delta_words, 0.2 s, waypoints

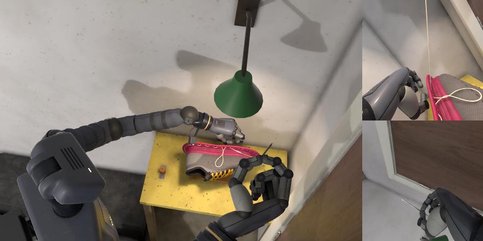R 136 521 283, 6 -34 94, 100 -2 -7, 0, tips 18 39 106, 19 51 108, 7 45 63, -10 43 56, -22 41 51. L 230 1265 732, 52 84 -15, -83 54 14, 5, tips 17 -33 106, 18 -61 108, 6 -43 75, -10 -40 66, -21 -39 60. Base. Camera 1487, 1 83 55, 100 -1 0

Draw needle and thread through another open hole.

R left 3 up 23 near 14 tipaway 3 tipright 1t502514490i502491495r500500500l501499501 L right 0 open 1t501501500i499500500m500500501r500500500l500500500 B500500500
